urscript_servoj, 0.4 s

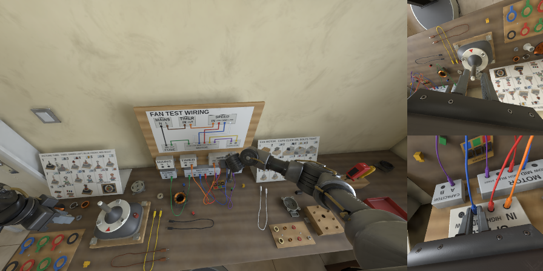R joints 52 28 -74 86 -45 -55 112, 626 -181 181, 58 0 -82, -2 100 -1, 11. L joints 110 89 -114 138 -76 -7 110, 324 449 352, 18 -10 -98, 47 88 0, 28. Torso joints 922. Base. Camera 131 -6 865, 74 -6 -67, -7 -100 0
servoj([0.9077, 0.4908, -1.2877, 1.5036, -0.7814, -0.9538, 1.9621]) # right
rq_move(230) # right
servoj([1.9168, 1.5523, -1.9963, 2.4062, -1.3204, -0.1195, 1.9112]) # left
rq_move(191) # left
set_torso([0.922])
set_base([0.000, 0.000, 0.0000])

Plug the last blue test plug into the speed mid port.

servoj([0.9209, 0.4731, -1.2931, 1.4460, -0.7461, -0.9257, 1.9236]) # right
rq_move(255) # right
servoj([1.9125, 1.5398, -2.0001, 2.3919, -1.3132, -0.1183, 1.9083]) # left
set_base([0.000, 0.000, -0.0006])
